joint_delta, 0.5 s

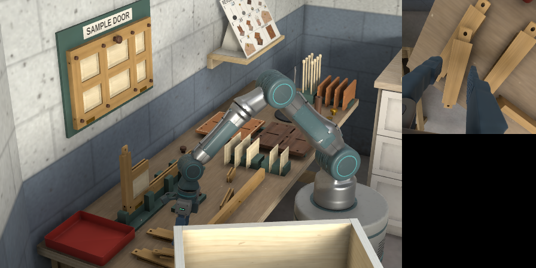R joints -48 35 98 9 36 -155, 421 473 77, 5 20 -98, 30 -94 -18, 54. Torso joints 55. Base. Camera -448 2036 1310, 41 -81 -43, -89 -45 0

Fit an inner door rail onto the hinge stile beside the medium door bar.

R505523484538507455500 B500500500
